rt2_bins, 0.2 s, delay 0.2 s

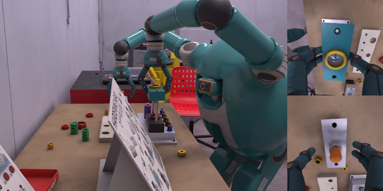R 368 -408 78, -1 0 -100, -94 33 1, 86, tips 0 -56 146, 12 48 147, -12 47 147. L 381 -13 186, -2 1 -100, 94 -34 -3, 49, tips 0 35 145, 12 -32 147, -12 -32 146. Base. Camera 876 960 414, -41 -89 -22, -91 41 1

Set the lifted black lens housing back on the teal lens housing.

0 128 128 117 128 128 128 109 128 127 128 128 127 128 128 129 128 128 127 108 128 128 128 186 128 128 128 128 128 128 128 128 128 128 128 128
